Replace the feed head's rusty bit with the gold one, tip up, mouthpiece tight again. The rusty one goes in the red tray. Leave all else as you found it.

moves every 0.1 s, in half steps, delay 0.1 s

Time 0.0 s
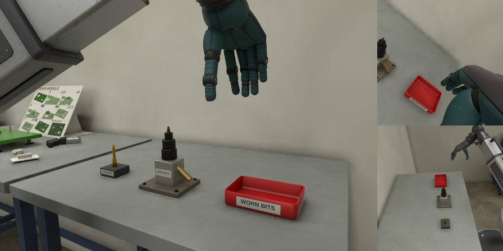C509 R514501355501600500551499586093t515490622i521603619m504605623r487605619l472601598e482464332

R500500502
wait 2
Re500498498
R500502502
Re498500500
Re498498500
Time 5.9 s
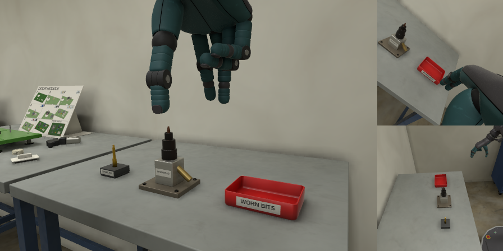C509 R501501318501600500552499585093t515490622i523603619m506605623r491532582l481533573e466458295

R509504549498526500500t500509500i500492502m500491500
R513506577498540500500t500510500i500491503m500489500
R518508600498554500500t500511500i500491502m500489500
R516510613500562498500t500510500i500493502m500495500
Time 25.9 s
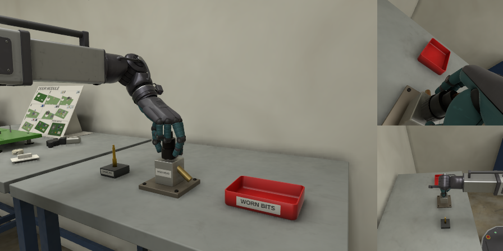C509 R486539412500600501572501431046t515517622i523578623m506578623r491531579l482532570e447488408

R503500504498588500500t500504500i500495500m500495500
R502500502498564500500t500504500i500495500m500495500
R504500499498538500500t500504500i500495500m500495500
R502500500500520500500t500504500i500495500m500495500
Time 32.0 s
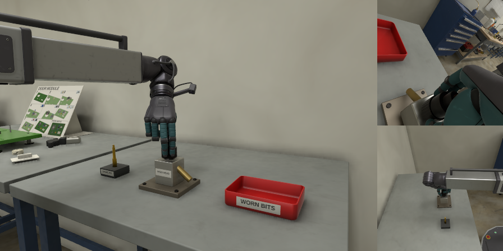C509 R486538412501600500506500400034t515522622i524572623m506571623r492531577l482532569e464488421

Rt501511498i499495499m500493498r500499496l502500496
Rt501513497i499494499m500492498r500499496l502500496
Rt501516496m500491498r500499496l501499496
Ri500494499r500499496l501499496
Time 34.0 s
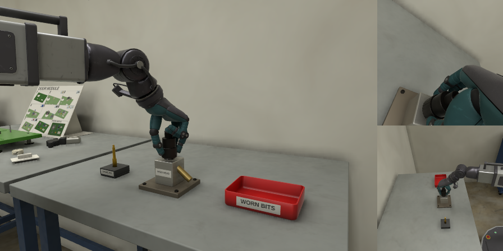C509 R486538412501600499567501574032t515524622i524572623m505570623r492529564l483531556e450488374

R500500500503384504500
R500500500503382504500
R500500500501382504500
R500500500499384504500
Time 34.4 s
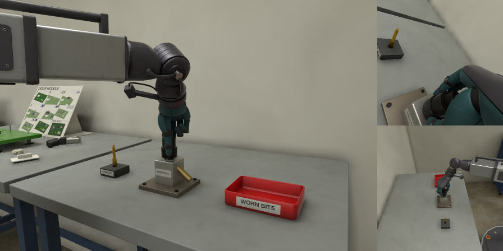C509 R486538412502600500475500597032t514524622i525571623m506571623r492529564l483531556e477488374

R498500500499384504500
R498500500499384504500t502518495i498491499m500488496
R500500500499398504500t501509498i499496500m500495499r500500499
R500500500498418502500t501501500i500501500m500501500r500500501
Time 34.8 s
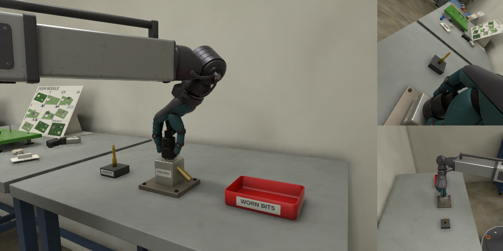C509 R486538412501600501414501551032t513524622i524571623m506570623r492529564l483531556e490488387

R500500500498460502500t501500500r499500500
R500500502498510502500i500502500m500501500r500500499
R500502500498558500500t500500499m500501500r500500499
R500502500498594498500t500499500i500503500m500502500
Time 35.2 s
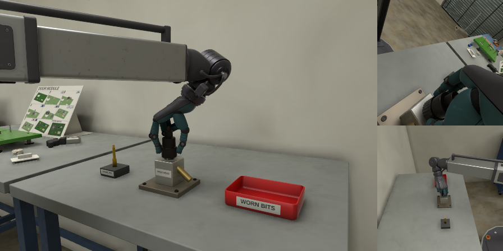C509 R486538412500600500403500523036t514522622i524572623m506572623r492528565l483531557e493488395

R500500500500612500500t501495500i500506500m500506500r500500502l500500502
R500498502502618500500i500505500m500506499r499501505l500499505
R502498500502616498500t501497500m500504500l500499507
R500498500502616498500i499500500m501501500r499502509l500500506
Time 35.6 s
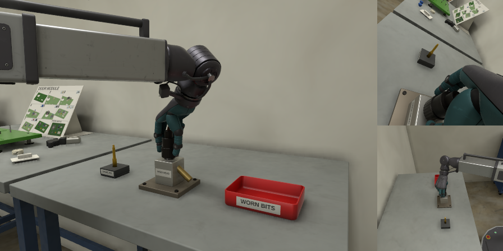C509 R486538412499600499448501585045t514518622i524578623m506578623r492529567l483531559e483488378

R500498502502618498500l500501504
R500498502501618496500m500499500r500502506l500501503
R500498502501614496500l500502506
R500498502501610496500l500501506
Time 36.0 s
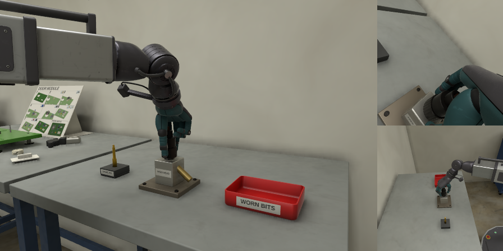C509 R486538412499600499533501595046t515517622i523578623m506579623r491531576l482531565e460488371

R501498504499606496500r500500501
R501496504499604496500
R503496504499606496500
R503498504499612496500
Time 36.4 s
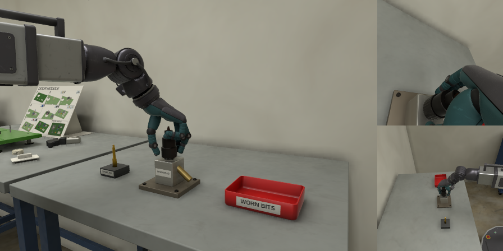C509 R485538412498600500591502541046t515517622i523578623m506578623r492532578l482532570e444488380

R503498504499616496500
R505498503497618496500
R505498503498616498500
R503500504498616498500
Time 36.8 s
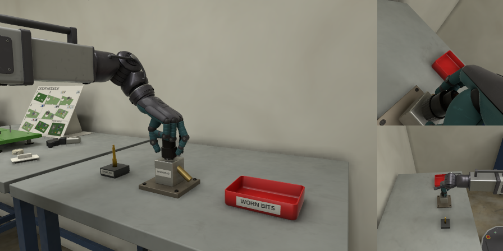C509 R486538412500600501590501456046t515517622i523578623m506578623r492531579l482532570e444488401

R502500502498610500500t500502500i501498500m500497500
R503500504498596500500t500504500i501495500m500495500
R502498502498574500500t500504500i500495500m500494500
R502500502498548502500t500504500i500495500m500494500
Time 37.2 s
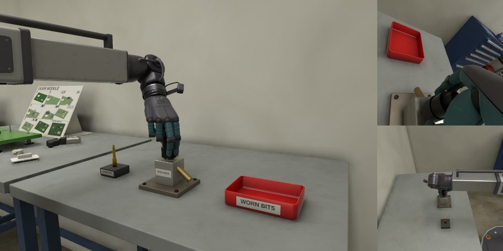C509 R486538412501600501530501405042t515518622i524576623m506575623r492531579l482532570e458488418

R502500502498526502500t500504500i500496500m500494500
R502500502500512500500t500504500i500496500m500499500
Rt501505499i499498500m500496499
Rt502514496i499494499m500491497r500499496l501500498
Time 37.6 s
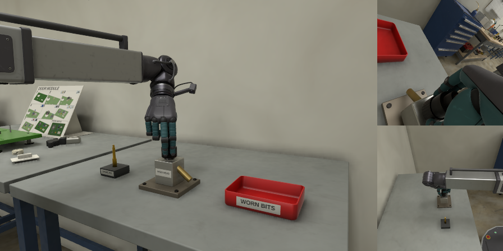C509 R486538412501600500506500400035t514521622i524571623m506572624r492531579l482532570e464488421

Rt503522493i499490498m500487495l501499496
R500500500500488502500i499489498m500486495r500499496
R500500500500462502500i499489498r500499496l501499496
R502500502500434500500t501516496i499492499m499489497r500499496l502500496
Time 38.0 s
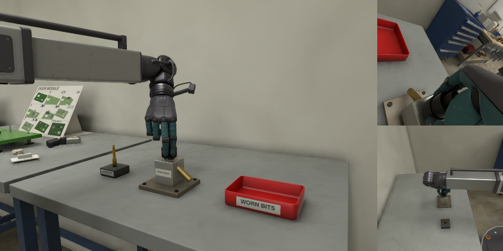C509 R486538412500600500513500401032t516523622i524570623m507571623r492530575l483531566e463488421

R502500502500406500500i499491499m499488497r500499496l501500496
R500500500500390500500t501519494i498490498m499487496r500499496l501500496
R500500500502386500500t501522493i498489497m500486495r500499496l500500496
R500500502502384500500t501523492i499488497r500499496
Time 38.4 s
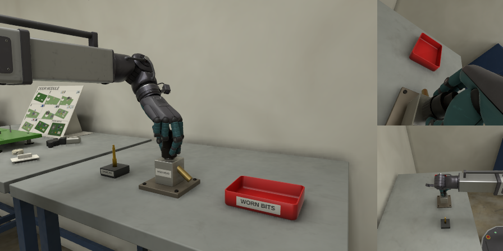C509 R486538412499600500576500435032t516523622i524570623m506570623r492529570l484531561e449488411

R500500500502384500500t501523493r500499496l500500498
R500500500502384500500i499489498r500500496l500500498
R500500500502388500500
R500500500502392502500
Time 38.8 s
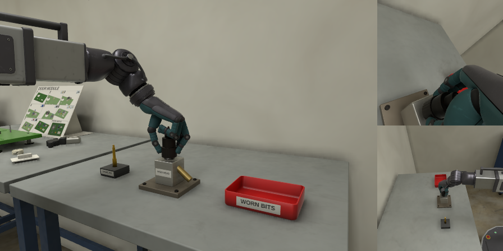C509 R486538412500600499596501528032t515523622i524570623m506570623r492529566l483531557e443487384

R500500500502394502500r500500497
R500500500504392501500
R500502500503390504500
R502502500503388504500
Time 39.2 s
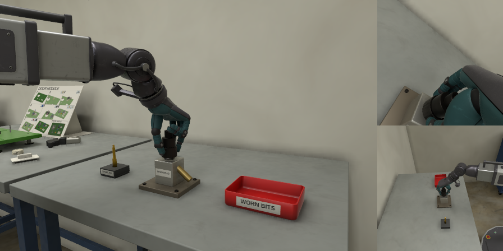C509 R486538412501600499554501584032t515523622i524570623m506571623r492528564l483531556e452487374

R502500500503384504500
R502500500501384504500
R502502502501382504500
R502500502501384504500
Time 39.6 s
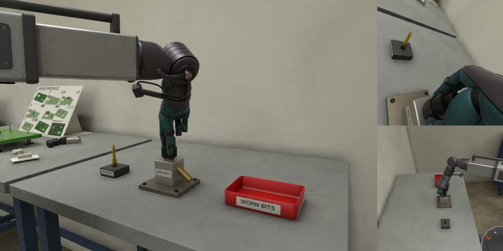C509 R486538412502600499469501595032t515523622i524570623m506570623r492528564l483531556e473487373

R500500502499384504500
R500500502499386504500
R502500500499402504500t500523493
R502500502497424505500
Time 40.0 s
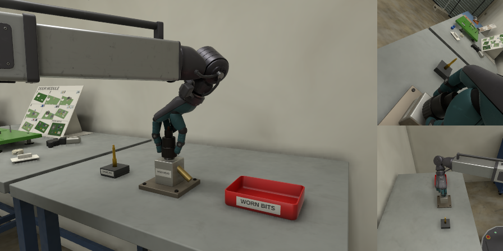C509 R486538412501600501407501538032t515523622i524570623m506570623r492528564l483531556e491488389

R500498502496458503500
R500496502
R500494502
R502492500
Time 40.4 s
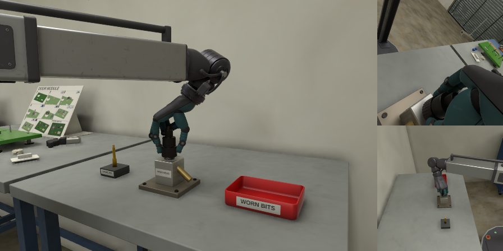C509 R486537412500600500401500512032t515523622i524570623m506570623r492528564l483531556e493488398

R500492500500500500500
R500494500
hold
hold
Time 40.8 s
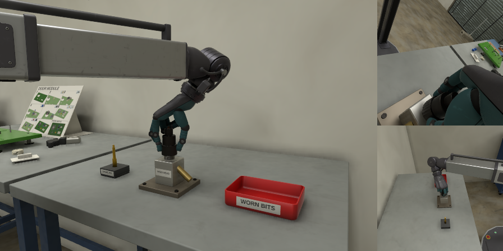C509 R486536412500600500401500512032t514523622i524569623m506570623r492528564l483531556e494487398

R500490502500512500500
R500484502500526500500
R500482500500546500500
R502480500500568500500
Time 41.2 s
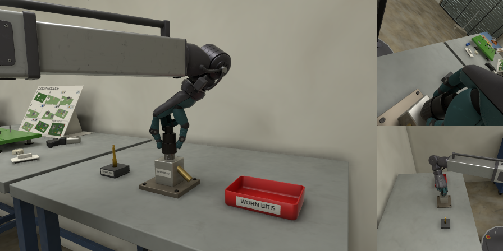C509 R486534412500600500403500526032t514523622i524569623m506570623r492528564l483531556e493485396

R502476500500584500500
R500472502500590500500
R500468500502590500500
R500462500502588498500
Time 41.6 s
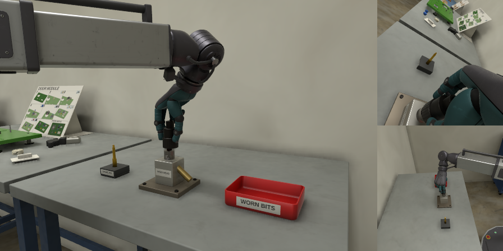C509 R486529412499600499438500579031t514523622i524568623m506571623r492528564l483531556e487481382

R500452500500584498500
R500448502500578498500
R499450506502568498500t503523492m500485495
R500458512502558498500
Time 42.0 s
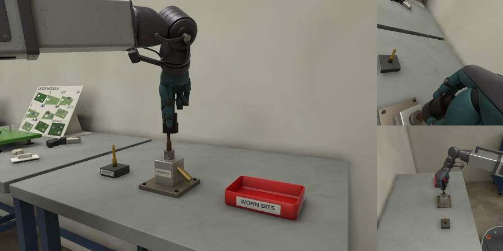C509 R486519412499600500496500600031t514523622i524568623m506571623r492528564l483531556e472473372

R502472534500546498500
R501484563500536498500
R502492591500536498500
R502500607500536498500
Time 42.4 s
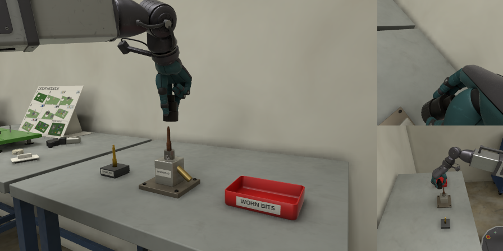C509 R486514422499600500530500595031t515523622i524568623m507571623r492528564l483531556e463468377

R502510607500534498500
R501522599500532498500
R501548577500524498500
R499576555500516498500
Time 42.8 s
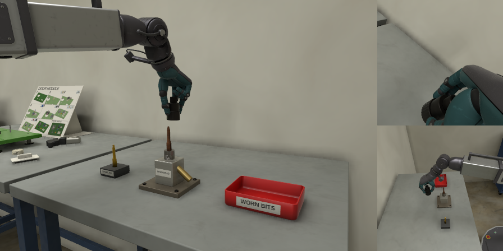C509 R486517444499600500553500585031t515523622i524568623m507571623r492528564l483531556e458469399

R499596529
R499610508500502498500
R500614500
R500608498
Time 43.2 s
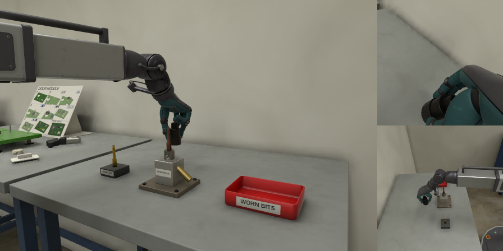C509 R487539450500600500558500581031t515523622i524568623m507571623r492528564l483531556e457486407

R500582498
R500552500
R500524500
hold
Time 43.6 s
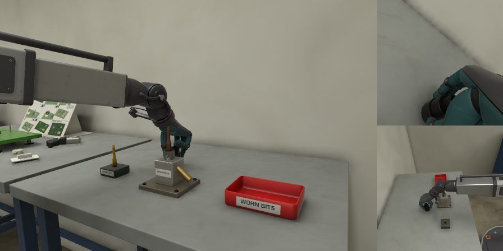C509 R487556450500600500558500581031t515523622i524568623m507571623r492528564l483531556e457502407

hold
hold
R500504500
R500508500
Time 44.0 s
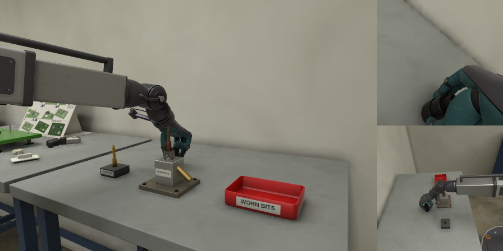C509 R487556450500600500558500582031t515523622i524568623m507571623r492528564l483531556e457503407

R502498500
hold
hold
R500498500
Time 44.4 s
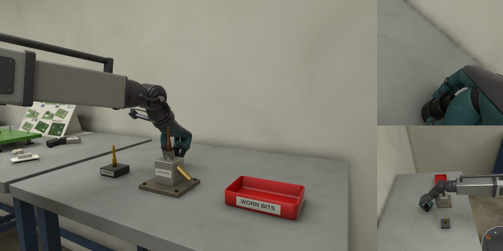C509 R487556450500600500558500582031t515523622i524568623m507571623r492528564l483531556e457503407

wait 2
R500500500t501517495i499494499m499489496
R500500500500502502500t500506499i500498500m500496499r500500499
R500498500500504502500t500499500i500501500m500501500r500500499
R502496500r499500500
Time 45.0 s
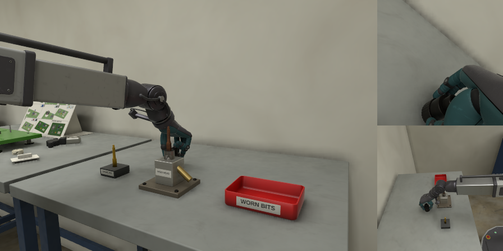C509 R486556450500600500559500581034t515522622i524569623m507572623r492528564l483531556e457503407

R502482500i500501500m500501500r499500500
R502462500m500499500r500500499
R500442500t500499500i500502500m500502500r500500502l500500502
R500428500500504500500t500495500i500506500m500506500r500501505l500500505
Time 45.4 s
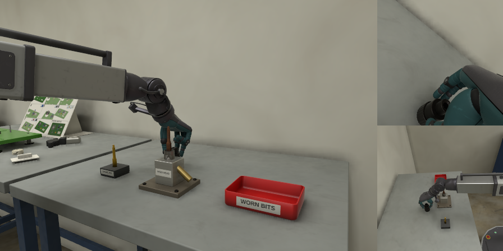C509 R487550449500600500559500580034t515522622i524570623m507572623r492528565l483531556e457499407

R502418502500508500500t500492500i500510500m500509499r500501506l500499507
R502418502500512500500t500490500i499512500m500510499l500501509
R500438502500510500500t500490500i499512500m500510500r499502505l500501505
R500460500500508500500t500491500i500510500m500509500r499502505l500501503
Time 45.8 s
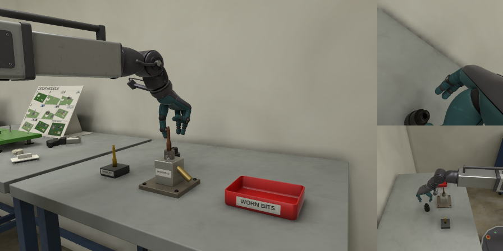C509 R486532449500600500565500576055t515513622i524582623m507583623r492529572l482530564e455485407

R502480500r499501503l500501502
Rr500501503l500501502
Rl500501502
Rr500500502l500501502
Rl500501503
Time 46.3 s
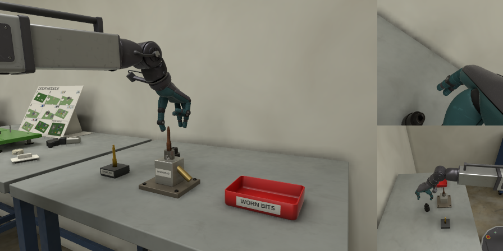C509 R486529449500600500567500575069t515506622i524590623m507590623r491531578l482532569e454480407

hold
Rt500499500i499501500l500500502
Rt500496500i498504499m499489499
Rt500491501i495509498m498469490
Rt500487500i494511496m499457476
Rt500489500i494509497m501461469
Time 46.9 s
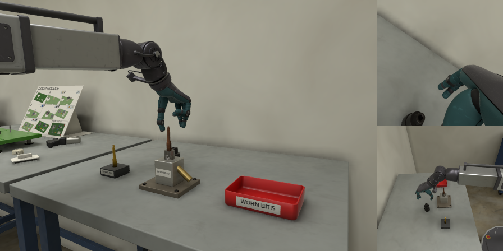C509 R486529449500600500566500575069t515501622i522594622m505576621r491531579l482532570e454480407

Rm502478476
hold
Rm500497494
hold
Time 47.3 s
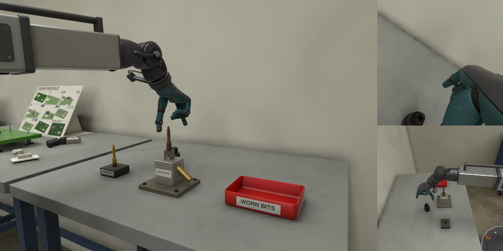C509 R486529449500600500566500575065t515490622i516603619m506538590r491531579l482532570e454480407

R501492494500502500500t500503500i500497501
R501476482500504502500t500507500i499494502
R502458465503508504500t500510500i499491503
R501444449505514505500t500510499i500490502
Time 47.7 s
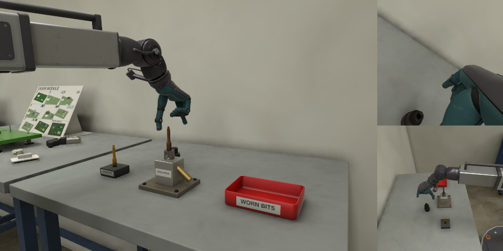C509 R486525447499600501568500573057t515495622i515599620m506536587r491531579l482532570e454476404

R499444435507518507500t500510499i500490502
R498458421508522509500t500510500i500490502
R501474411510524508500t500510500i500493501
R499490403510526508500t500508500i500492500
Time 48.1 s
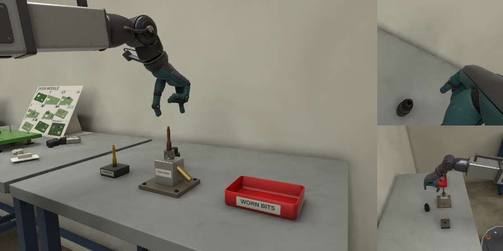C509 R486515434495600507577500564041t515506622i515587622m506536587r491531579l482532570e452469392

R499500413507524507500t500506500i500491500
R500508431507520505500t500505500i500490500
R500520453505514503500t500505500i500490500
R500536476502506502500t500506500i500490500
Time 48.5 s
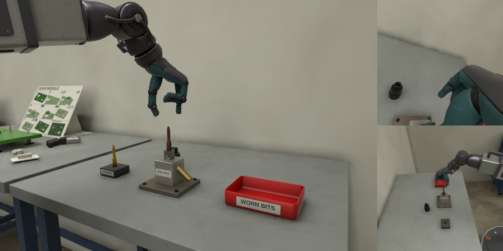C509 R485514415492598516587499549026t515515622i515576623m506536587r491531579l482532570e448470375

R500554490500502502500t500507500i499497500
R502568498t500507500i500496500
R502564500t500507500
R502548500t500504500
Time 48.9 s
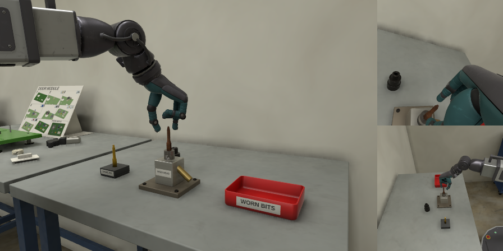C509 R485527411491598517588500547013t515524622i515568623m506536587r491531579l482532570e448481371

R500532500t500504500i500496500
R500524502t500505500i501495499
R500516502t500505500i501495499
Rt500505500i500498500
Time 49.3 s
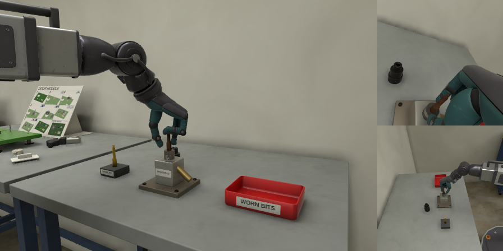C509 R485534411491598517588500547005t515530622i516562622m506536587r491531579l482532570e448486371

Rt500505500i499507501
Rt500505500
Rt500505500
Rt500505500
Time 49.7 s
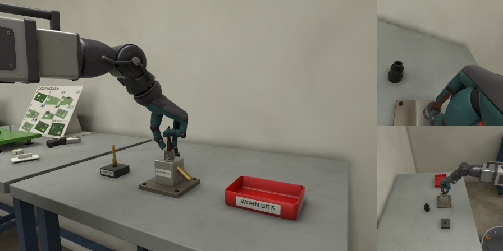C509 R485535411491598517588500547002t515535622i515567623m506536587r491531579l482532570e448486371

Rt500505500
Rt500505500
Rt500505500
Rt500503498i500495499r500500499
